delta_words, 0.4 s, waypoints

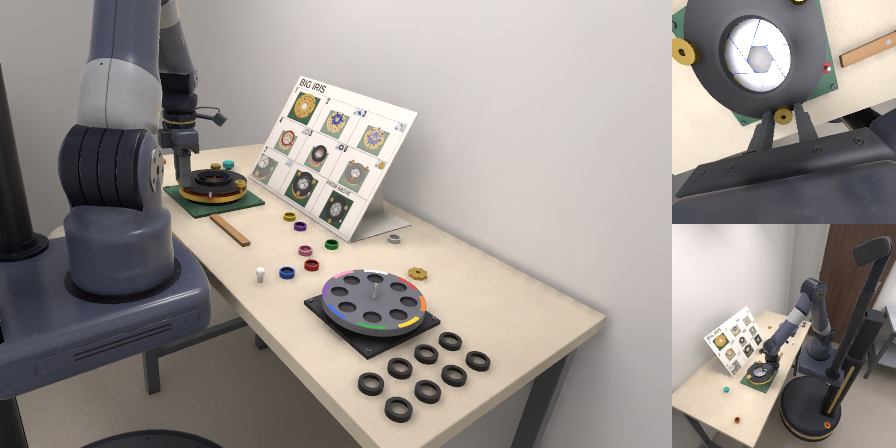R -308 408 1028, 1 100 -1, 52 -1 -85, 31. Base. Camera 468, 4 43 90, 100 -9 0

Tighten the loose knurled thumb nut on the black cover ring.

R away 1 ccw 55 B500500500
